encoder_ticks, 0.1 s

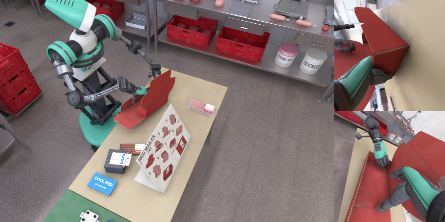R joints 60 29 -38 88 71 -81 -27, 564 -84 956, 0 2 -100, 43 90 2, 94, tips 15 -11 123, 21 95 127, 4 100 125, -13 100 121, -28 102 103. L joints 35 33 -35 91 63 -43 -85, 614 116 830, 73 -1 -68, 1 100 0, 5, tips 13 -49 124, 21 -70 124, 5 -69 124, -12 -67 121, -28 -69 109. Torso joints 248. Base. Camera 1261 -934 2119, -33 56 -77, 86 51 1
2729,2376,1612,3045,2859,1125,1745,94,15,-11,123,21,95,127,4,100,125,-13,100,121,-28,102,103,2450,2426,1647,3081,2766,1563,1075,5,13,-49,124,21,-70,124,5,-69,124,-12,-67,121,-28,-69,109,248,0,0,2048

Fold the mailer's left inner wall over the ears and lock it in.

2771,2312,1590,2902,2923,1094,1540,93,15,-10,123,21,102,125,4,99,125,-13,100,121,-28,103,102,2444,2427,1648,3081,2769,1574,1064,0,17,-70,113,21,-62,123,4,-65,123,-12,-65,120,-28,-69,109,248,0,0,2048
